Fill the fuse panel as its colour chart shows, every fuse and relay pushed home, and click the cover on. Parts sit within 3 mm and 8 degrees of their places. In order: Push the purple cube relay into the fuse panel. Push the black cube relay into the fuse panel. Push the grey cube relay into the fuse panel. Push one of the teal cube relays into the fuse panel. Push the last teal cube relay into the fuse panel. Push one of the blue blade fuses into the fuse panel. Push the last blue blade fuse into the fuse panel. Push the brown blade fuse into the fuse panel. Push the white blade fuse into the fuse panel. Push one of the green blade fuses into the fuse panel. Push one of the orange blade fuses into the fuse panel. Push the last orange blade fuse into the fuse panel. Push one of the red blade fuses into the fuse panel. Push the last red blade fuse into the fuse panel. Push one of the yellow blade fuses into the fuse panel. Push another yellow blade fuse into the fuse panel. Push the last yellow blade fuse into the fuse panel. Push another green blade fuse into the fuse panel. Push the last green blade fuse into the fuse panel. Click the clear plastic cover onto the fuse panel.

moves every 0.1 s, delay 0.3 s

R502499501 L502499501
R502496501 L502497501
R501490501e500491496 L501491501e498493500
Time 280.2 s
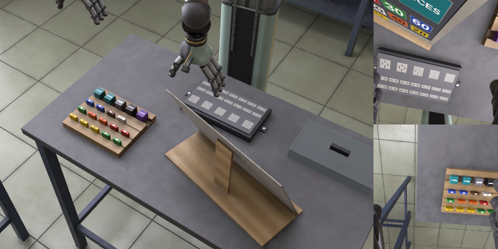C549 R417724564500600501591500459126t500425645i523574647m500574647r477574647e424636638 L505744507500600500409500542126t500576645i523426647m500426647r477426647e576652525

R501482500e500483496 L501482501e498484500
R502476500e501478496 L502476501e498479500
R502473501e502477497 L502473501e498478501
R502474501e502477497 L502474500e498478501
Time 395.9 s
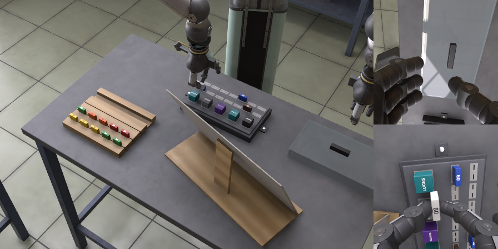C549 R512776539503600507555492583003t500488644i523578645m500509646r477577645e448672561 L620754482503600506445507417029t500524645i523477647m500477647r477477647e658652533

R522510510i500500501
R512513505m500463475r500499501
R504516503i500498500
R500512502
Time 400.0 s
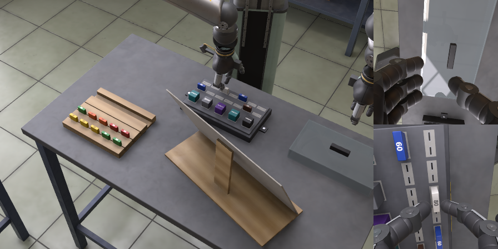C549 R530783546504600509555491583011t500485644i523580644m500514646r477582644e462680551 L620755482503600506445507417029t500524645i523477647m500477647r477477647e658652533

R448498492i500508494
R446499492i500505496r500506495
R446499492t500499500
R447499492499500501500r500502498
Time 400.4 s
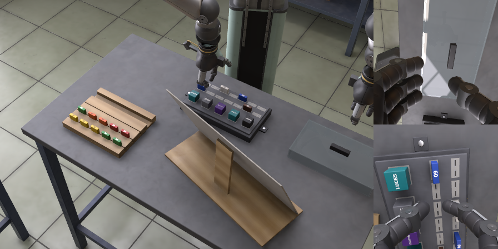C549 R514779543504600509555491583014t500484644i523598633m500515647r477596634e450674559 L620755482503600506445507417029t500524645i523477647m500477647r477477647e658652533

R447499491e481493525
R447499491e485493521
R447499491e487496521
R448500492e490498518
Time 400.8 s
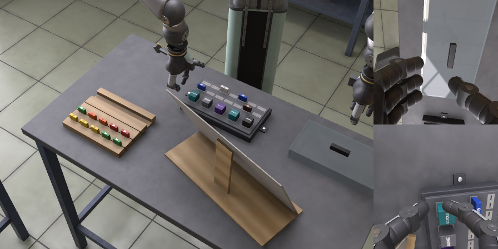C549 R491779539504600508555491583015t500483645i523603629m500515647r477602630e437672573 L620754482503600506445507417029t500524645i523477647m500477647r477477647e658652533

R447499492e492498513
R448499492e495498509
R448499492e497498506
R448498491
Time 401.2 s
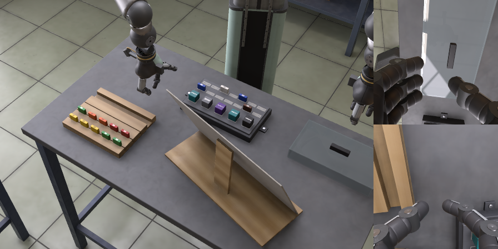C549 R467779535503600508555491583015t500483645i523603629m500516647r477602629e430669583 L620754482503600506445507417029t500524645i523477647m500477647r477477647e658652533

R448499492
R447499492499500501500
R448500492
R453502493
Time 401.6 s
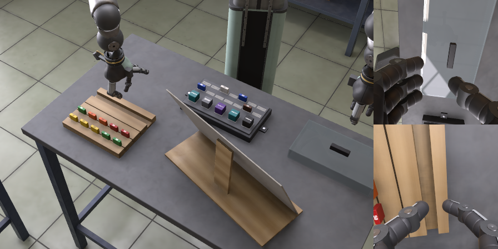C549 R444779531504600508555491583015t500483645i523603629m500516647r477602629e428668587 L620754482504600506445507417029t500524645i523477647m500477647r477477647e658651533

R460505493
R471510495
R481513497
R491509499
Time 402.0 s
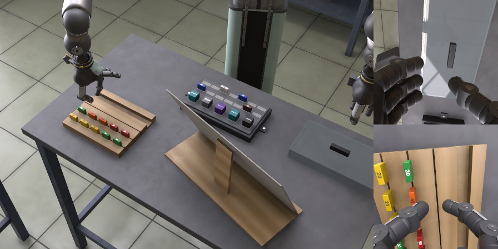C549 R421780527504600508555491583015t500483645i523603629m500516647r477602629e429670585 L619754482504600506445507417029t500524645i523477647m500477647r477477647e658651533

hold
hold
hold
hold
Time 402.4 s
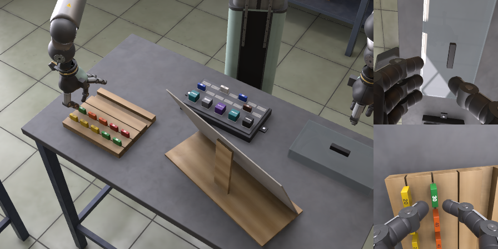C549 R412785525504600508555491583015t500483645i523603629m500516647r477602629e433674579 L620755482504600506445507417029t500524645i523477647m500477647r477477647e658651533

hold
R502499501
R503499501
R503498501
hold
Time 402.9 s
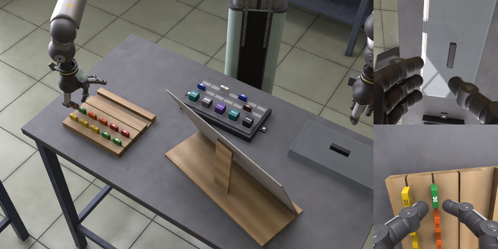C549 R412785525503600508555492583015t500483645i523603629m500516647r477602629e433673580 L620754482504600506445507417029t500524645i523477647m500477647r477477647e658651533

hold
hold
R501505502
R500511503500499500500
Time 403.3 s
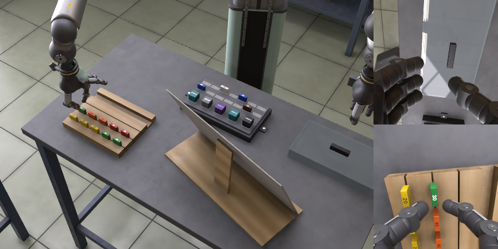C549 R412785525503600508555492583015t500483645i523603629m500516647r477602629e432673580 L620754482504600506445507417029t500524645i523477647m500477647r477477647e658651533

R500513503
R501511501t500501500m500498500
R501507501t500504500m500495500
R502504501
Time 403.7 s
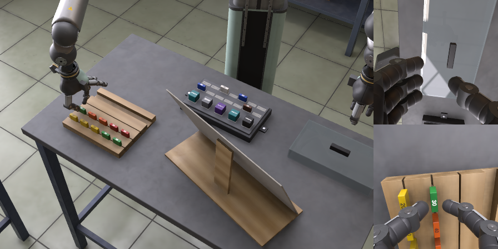C549 R412788525503600508555492583015t500483645i523603629m500516647r477602629e433675579 L620754482504600506445507417029t500524645i523477647m500477647r477477647e658651533

Rt500504500m500496500
R501499501t500502499m500495498
Rt500509496i500497502m500484493r500498502
R501498501t500516492i500494505m500475486r500496504
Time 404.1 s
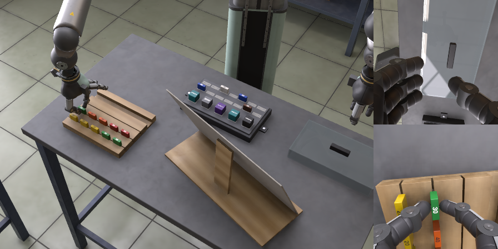C549 R412792525503600508555492583008t500485645i523603629m500512647r477602629e434677578 L620754482504600506445507417029t500524645i523477647m500477647r477477647e658651533

Rt500518491i500494505m500474485r500494505
R501497501t500517492i500494505m500475486r500494505
R501493502t500517492i500494505r500494505
R501487502t500518492i500493505m500474485r500493505
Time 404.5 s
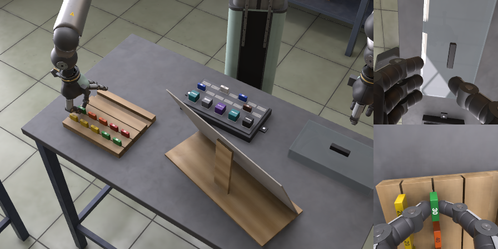C549 R412792525503600508555492583003t500487644i523599632m500508645r477600631e434677578 L620754482504600506445507417029t500524645i523477647m500477647r477477647e658651533

R502481501i500493505r500493505
R503478501t500517492r500493504
R509476502i500495503m500474486r500493504e496486504
R517477503t500516492i500497502m500475486r500493504e496485507
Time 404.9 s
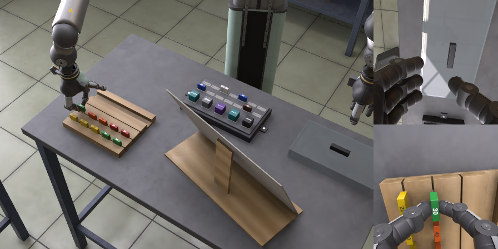C549 R412788525503600508554492583003t500488644i523592638m500508645r477593637e433676579 L620754482504600506445507417029t500524645i523477647m500477647r477477647e658651533

R529482504t500515493m500476487r500493504e495488507
R539488505i500498501m500477487r500493504
R547494505i500499500m500477488
R553497504
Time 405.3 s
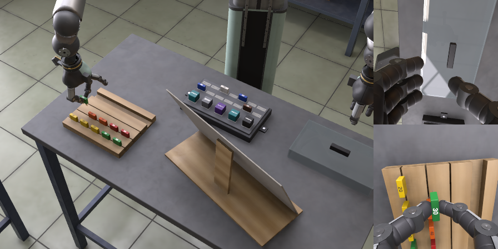C549 R415780525503600507554492583003t500488644i523587641m500509646r477586641e430670583 L620754482504600506445507417029t500524645i523477647m500477647r477477647e658652533

R555499503t500514493i500498501m500478488
R556500503i500496502r500499500
R556500503t500514494e508500486
R555499502m500478489r500499500e510499480
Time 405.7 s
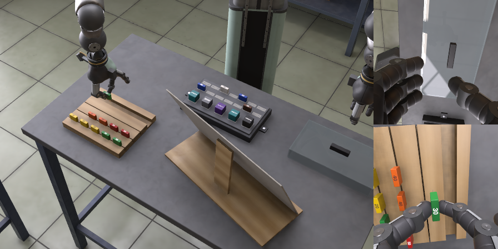C549 R435777527503600507555492583003t500488644i523585642m500509646r477579645e429668586 L620754482504600506445507417029t500524645i523477647m500477647r477477647e658652533

R556498501i500497501
R555499501
R555499500
R555499500t500513494i500498501m500479489
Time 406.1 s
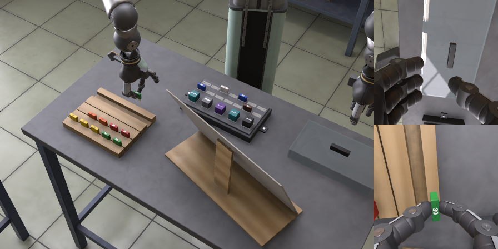C549 R462777528502600507555492584003t500488644i523581644m500509646r477578645e431668581 L620754482504600506445507417029t500524645i523477647m500477647r477477647e658652533

R556499499t500512494m500480490e524504470
R555500498500500499500m500481490e527503469
R555500498
R555499497t500512495
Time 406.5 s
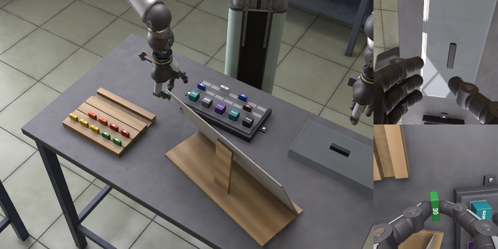C549 R486777528502600507555492583003t500488644i523579645m500509646r477578645e438669571 L620755482504600506445507417029t500524645i523477647m500477647r477477647e658652533

R555499496
R554499496
R554499496e543505472
R553499495e544502475
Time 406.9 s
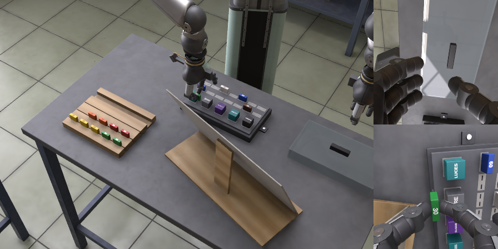C549 R510777526503600508554492583003t500488644i523578645m500509646r477578645e451671558 L620755482504600506445507417029t500524645i523477647m500477647r477477647e658652533

R554499494
R553500494t500515492i500501499m500477487r500501500
R549501494t500524487m500465477r500502499
R540504495t500525485m500464475r500501500
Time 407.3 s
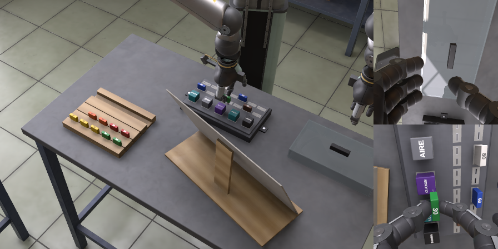C549 R534777523503600508554492583003t500488644i523578645m500509646r477578645e468673547 L620755482503600506445507417029t500524645i523477647m500477647r477477647e658652533

R529508496m500463474
R519512498r500499500
R509514499i500499501
R501514500
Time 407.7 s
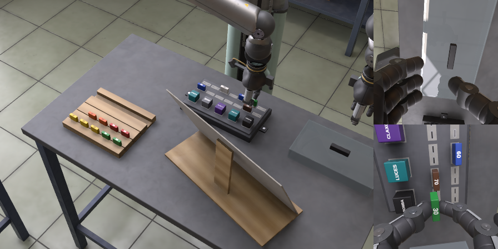C549 R554778521503600508555492583002t500489643i523578645m500509646r477579645e487676540 L620755482503600506445507417029t500524645i523477647m500477647r477477647e658652533

R499509501
hold
R499499501
hold
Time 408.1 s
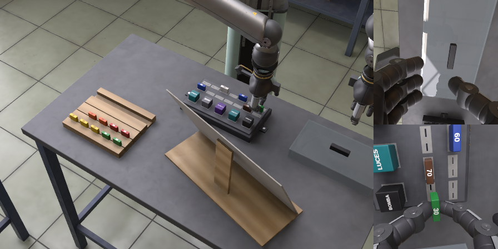C549 R557785520503600508555492583002t500489643i523578645m500509646r477578645e493681539 L620755482503600506445507417029t500524645i523477647m500477647r477477647e658652533

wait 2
R498499502
R497499502
hold
R498499501
hold
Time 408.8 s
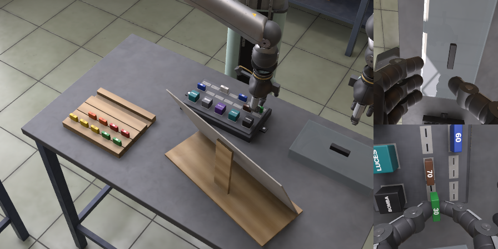C549 R557785520503600508554492583002t500489643i523578645m500509646r477578645e493681540 L620755482503600506445507417029t500524645i523477647m500477647r477477647e658652533

hold
R499500501501500500500
R498500500502500499500
R497501500503501498500
R497501501
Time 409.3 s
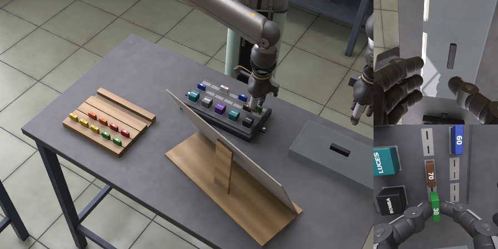C549 R557785520503600508554492583002t500489643i523578645m500509646r477578645e493681540 L620755482503600506445507417029t500524645i523477647m500477647r477477647e658652533

R498502501
R499503501
R500503502
R500503502
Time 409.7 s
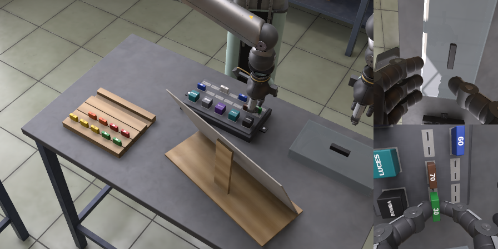C549 R556785520505599511555488583002t500489643i523578645m500509646r477578645e492682540 L620755482503600506445507417029t500524645i523477647m500477647r477477647e658652533

R500504502
R499505501
R499504501
hold
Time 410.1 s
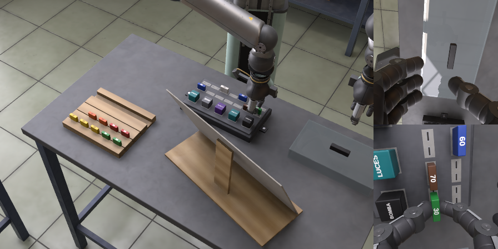C549 R556787520505599511555488583002t500489643i523578645m500509646r477578645e492683540 L620755482503600506445507417029t500524645i523477647m500477647r477477647e658652533

hold
R498504501
R498506501
R498508502
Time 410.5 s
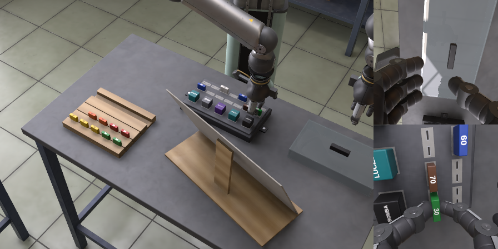C549 R556788520505599511555488583002t500489643i523578645m500509646r477578645e493683540 L620755482503600506445507417029t500524645i523477647m500477647r477477647e658652533

R498509501
R498510501
R498508501
Rt500522488
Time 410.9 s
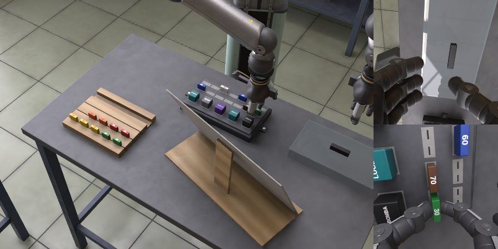C549 R556789520505599511555488583001t500490643i523578645m500509645r477578645e493684540 L620754482503600506445507417029t500524645i523477647m500477647r477477647e658652533

Rt500518491m500469482
R499504502t500506498m500488496
R499501502t500499500m500499500
R499500502m500500501
R499499502t500499500m500500499
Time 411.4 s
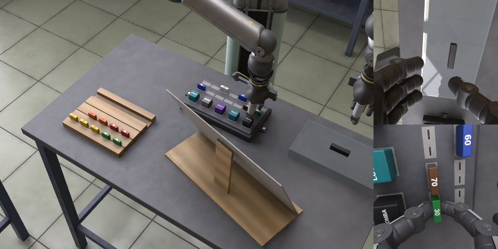C549 R556790519505599511555488583002t500490642i523578645m500510645r477578645e493685540 L620754482503600506445507417029t500524645i523477647m500477647r477477647e658652533

R499497502m500500499
R499495502t500499500m500500499
R499490502
R498484502
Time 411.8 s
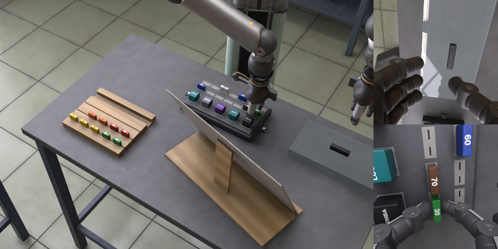C549 R556790519505599511555488583006t500488643i523578645m500512647r477578645e493685540 L620755482503600506445507417029t500524645i523477647m500477647r477477647e658652533

R492481503t500500499
R485482505t500498500i500509495m500503500r500509495e485486501
R474485508t500498501i500514492r500517491
R465490510t500497502i500514492m500503501r500515491
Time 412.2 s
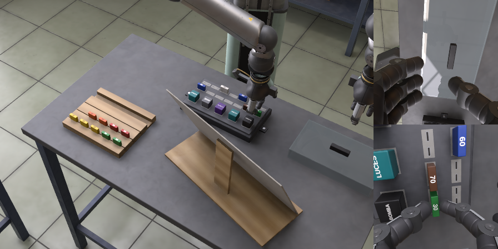C549 R556787520505599511555488583007t500487643i523578645m500512646r477578645e492682540 L620755482503600506445507417029t500524645i523477647m500477647r477477647e658652533

R456495512t500497502i500513491m500502501r500512492
R451498512i500511492r500510492
R449500511499500501500i500509493r500508494
R448500510i500507495
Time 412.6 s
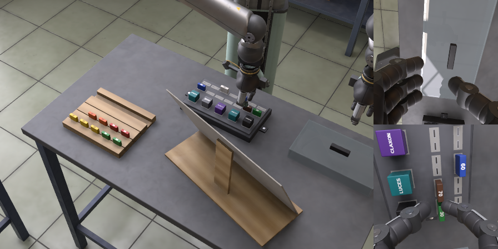C549 R546780522505599510555489583011t500485643i523589639m500514646r477591638e481677542 L620755482503600506445507417029t500524645i523477647m500477647r477477647e658651533

R450499509i500504497r500503498e464492521
R449499508t500499500i500502498
R450499506r500501499
R448500505
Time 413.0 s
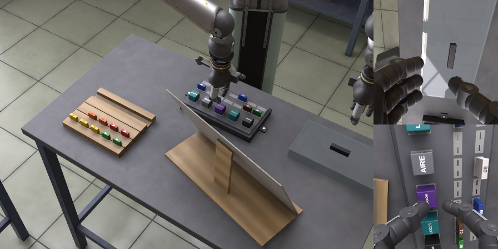C549 R524779527504599509555490583014t500483645i523600631m500515647r477601631e462676550 L620755482503600506445507417029t500524645i523477647m500477647r477477647e658651533

R448500504
R449499503r500503498
R449499501499500501500r500503497e480493523
R449499500e483494521
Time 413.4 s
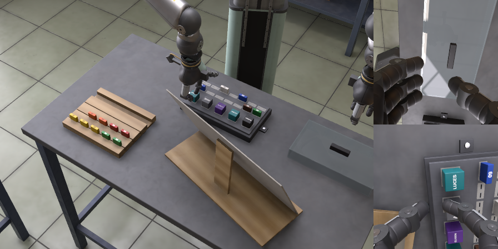C549 R502779529504599510555490583015t500483645i523602629m500515647r477601631e447673562 L620754482503600506445507417029t500524645i523477647m500477647r477477647e658652533

R449499498r500501499e486495519
R450499498
R449499496
R450499495
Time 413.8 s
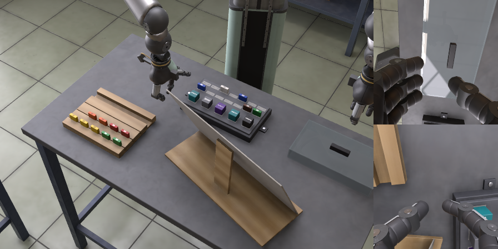C549 R479779529504600509555490583015t500482645i523602629m500515647r477602629e437670573 L620754482503600506445507417029t500524645i523477647m500477647r477477647e658652533

R450499494499500501500
R451499493
R451499491
R452499490e505500490
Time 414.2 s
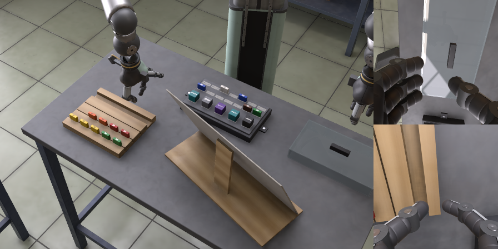C549 R457779527504599509555490583015t500482645i523602629m500515647r477603629e432669580 L620754482503600506445507417029t500524645i523477647m500477647r477477647e658652533

R457502490499500501500e507501487
R464505491
R473511494
R482515496
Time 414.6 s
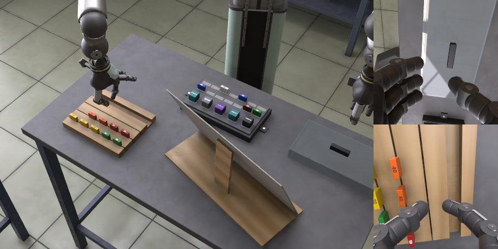C549 R434780523504600509555491583015t500482645i523602629m500515647r477603629e432669581 L620754482504600506445507417029t500524645i523477647m500477647r477477647e658652533

R492510498
hold
hold
hold
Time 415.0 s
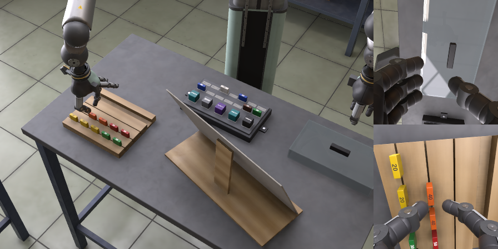C549 R422785519504600508555491583015t500482645i523602629m500515647r477603629e435673576 L620754482504600506445507417029t500524645i523477647m500477647r477477647e658652533

hold
R501499501
R502499501
R503499501
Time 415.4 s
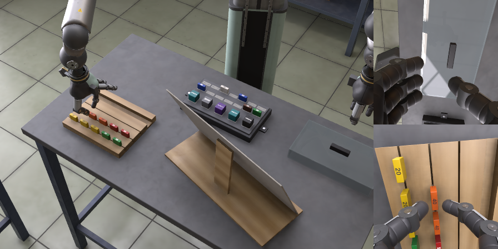C549 R421786519503600508555492583015t500482645i523602629m500515647r477603629e435673575 L620754482504600506445507417029t500524645i523477647m500477647r477477647e658652533

hold
hold
hold
R502504501
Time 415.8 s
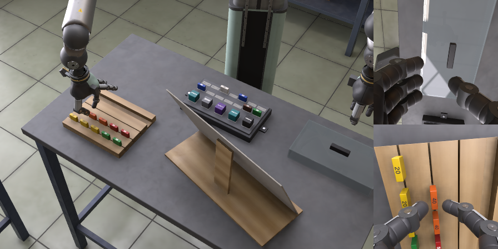C549 R421786519503600508555492583015t500482645i523602629m500515647r477603629e435673575 L620755482504600506445507417029t500524645i523477647m500477647r477477647e658652533

R502510501
R501511501500499501500
R501510501t500501500m500498500
R501507501t500504500m500495500
R501503501
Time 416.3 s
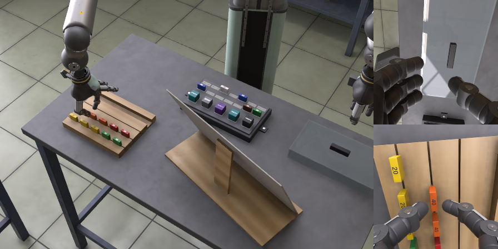C549 R422788519503600508555492583015t500482645i523602629m500515647r477603629e436675575 L620754482504600506445507417029t500524645i523477647m500477647r477477647e658652533

Rt500504500m500496500
Rt500502499m500496498
Rt500510496i500498502m500484493r500496504
Rt500517492i500496504m500474486r500494505
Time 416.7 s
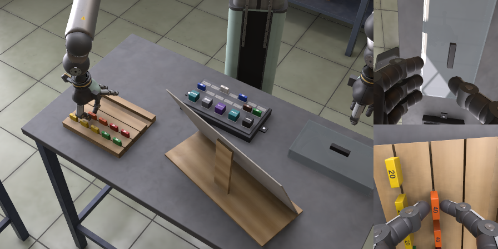C549 R422792519503600508555492583009t500485645i523602629m500512647r477603629e437677573 L620755482504600506445507417029t500524645i523477647m500477647r477477647e658652533

Rt500519491i500494505m500472484r500494505
Rt500519491i500494505r500494505
R501493502t500518492i500494505m500475486r500494505
R501487502t500517492i500493505r500493505
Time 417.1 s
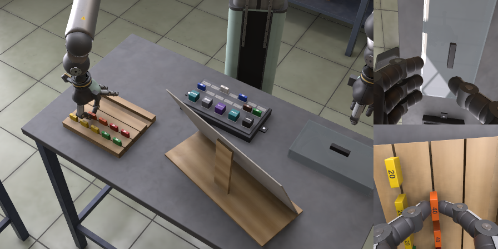C549 R422792519503600508555492583003t500487644i523601630m500508645r477600631e437677573 L620754482504600506445507417029t500524645i523477647m500477647r477477647e658652533

R501481501t500516492i500493505m500476487r500494504
R503478501t500515493i500493504m500477488r500496503
R509475502t500514493i500493504m500478488r500495503
R517476503i500493504m500478489
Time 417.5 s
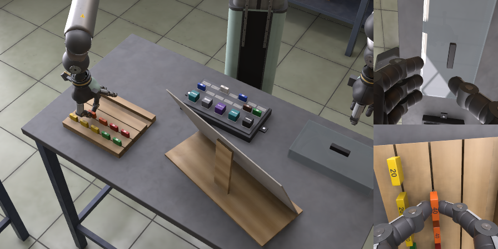C549 R422789519503600508555492583003t500488644i523594636m500508645r477593637e436675574 L620755482504600506445507417029t500524645i523477647m500477647r477477647e658652533

R528481504t500514494i500493504m500479489r500498501
R538488504500500499500i500493504r500498501
R547494505t500513494m500480490r500497501e501494498
R553497505e503496494
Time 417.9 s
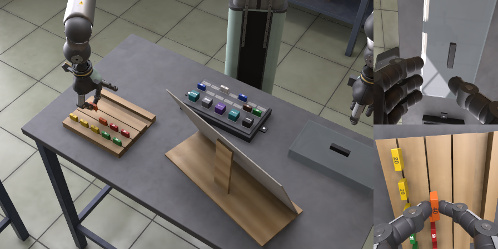C549 R425779519502600508555492583003t500488644i523586641m500508646r477587641e433670578 L620754482504600506445507417029t500524645i523477647m500477647r477477647e658652533

R555498505r500497502
R555500506m500481490r500496502
R555500506
R555499506m500481491r500499500
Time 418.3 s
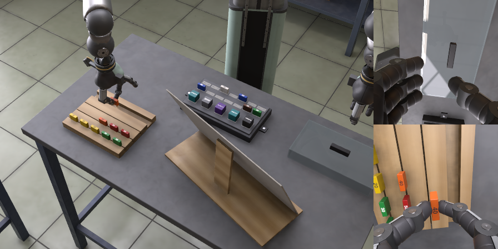C549 R444776521503600507554492584003t500488644i523579645m500509646r477583643e432667579 L620754482504600506445507417029t500524645i523477647m500477647r477477647e658652533

R554499506r500499500
R554499506r500498500e517501476
R554499505t500512495
R554499505m500482491
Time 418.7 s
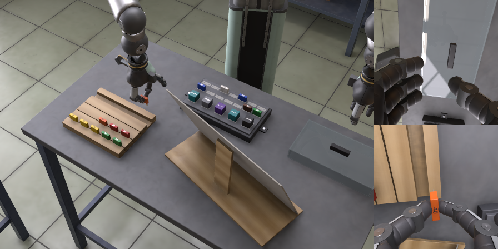C549 R468776523503600507554492584003t500488644i523579645m500509646r477580645e435668575 L620755482504600506445507417029t500524645i523477647m500477647r477477647e658652533

R555500506
R555499506
R554499506
R553499506e534505473
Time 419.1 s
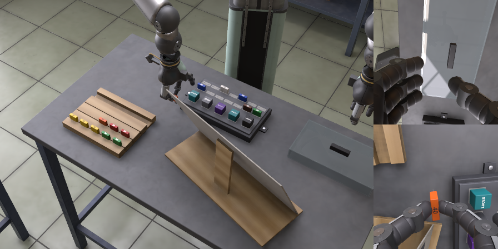C549 R488776525503600507554492584003t500488644i523579645m500509646r477578645e443669565 L620755482504600506445507417029t500524645i523477647m500477647r477477647e658652533

R554500506e535504475
R553500505t500514493i500500499m500479489r500501500e538506476
R548501505t500523488i500501499m500467479r500502499
R540504505t500525485i500500499m500463475r500501500
